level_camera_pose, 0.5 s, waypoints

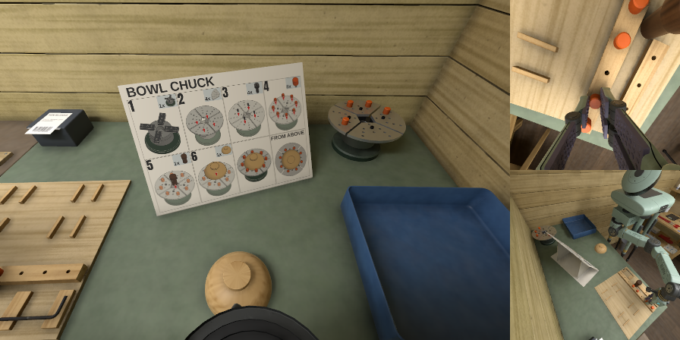R -624 429 170, 0 100 0, 39 0 -92, 16. Base. Head -2 45. Camera 1330, 0 71 71, 100 0 0
R344607292500600500539500408016 B500500500 E500500

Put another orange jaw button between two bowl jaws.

R345601293500600500539500408008 E499500
